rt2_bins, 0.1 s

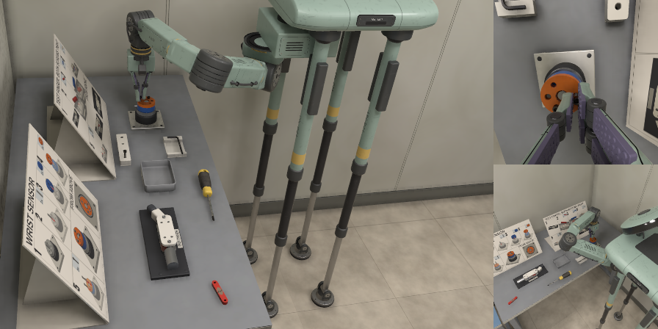R 592 -92 107, 0 0 -100, 100 -8 0, 5. Base. Camera 815 1570 1075, -28 -76 -59, -96 27 11

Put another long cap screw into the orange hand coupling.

0 128 128 127 128 128 128 255 128 128 128
